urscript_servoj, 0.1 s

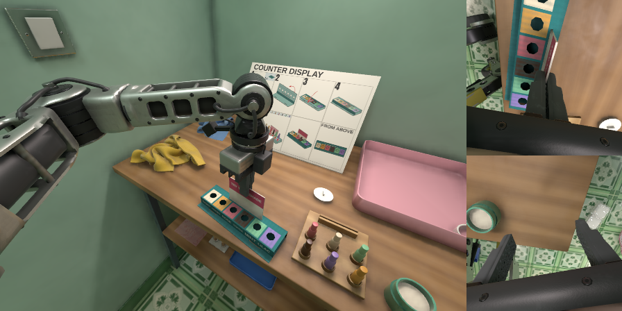R joints 99 87 -83 127 -79 102 -144, 309 -346 125, 0 1 -100, 10 -100 -1, 76. L joints 92 29 -86 104 -87 95 -40, 414 77 90, 0 0 -100, 90 -43 0, 1. Torso joints 327. Base. Camera 125 24 396, 78 22 -59, 27 -96 0
servoj([1.7278, 1.5146, -1.4488, 2.2163, -1.3832, 1.7830, -2.5153]) # right
rq_move(80) # right
servoj([1.6109, 0.5041, -1.4935, 1.8084, -1.5156, 1.6581, -0.7029]) # left
rq_move(253) # left
set_torso([0.327])
set_base([0.000, 0.000, 0.0000])

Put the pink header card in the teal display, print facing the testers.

servoj([1.7289, 1.5174, -1.4630, 2.2190, -1.3914, 1.7721, -2.5181]) # right
servoj([1.5896, 0.5045, -1.4963, 1.8101, -1.5365, 1.6489, -0.7035]) # left
rq_move(255) # left
set_torso([0.330])
set_base([0.000, 0.000, 0.0001])
